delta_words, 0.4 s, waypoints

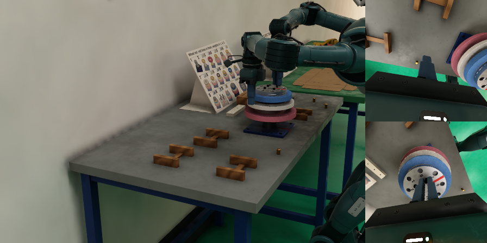R 355 429 1763, 0 100 0, 64 0 -77, 9. L 228 448 1570, 0 100 -1, 48 1 88, 0. Base. Camera 620, -1 31 95, 100 3 0

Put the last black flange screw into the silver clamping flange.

R down 5 close 9 L open 1 B500500500
